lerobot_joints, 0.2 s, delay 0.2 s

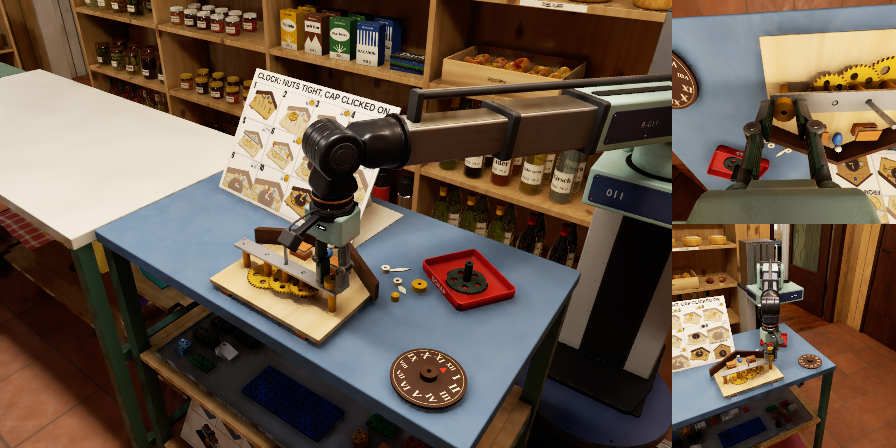R joints 27 94 168 168 0 -94 -26, 758 -358 89, 0 0 -100, -1 -100 0, 27. Torso joints 584. Base. Camera 1303 65 621, -67 -52 -53, -61 79 0
{"j1.pos": 26.9, "j2.pos": 94.4, "j3.pos": 168.1, "j4.pos": 168.1, "j5.pos": 0.0, "j6.pos": -94.5, "j7.pos": -26.2, "grip.pos": 28, "t1.pos": 584.4, "forward.pos": 0.0, "left.pos": 0.0, "turn_left.pos": 0.0}

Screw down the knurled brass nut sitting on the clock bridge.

{"j1.pos": 26.8, "j2.pos": 94.4, "j3.pos": 168.6, "j4.pos": 168.6, "j5.pos": 0.0, "j6.pos": -94.5, "j7.pos": -7.9, "grip.pos": 19, "t1.pos": 584.5, "forward.pos": 0.0, "left.pos": -0.1, "turn_left.pos": 0.0}
